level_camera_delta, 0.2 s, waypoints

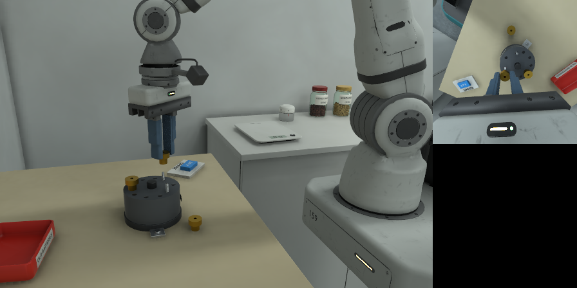R -96 223 621, 0 100 0, -57 0 -82, 21. Base. Camera 343, 0 32 95, 100 -1 0

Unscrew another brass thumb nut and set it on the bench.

R519490493499556500490 B500500500
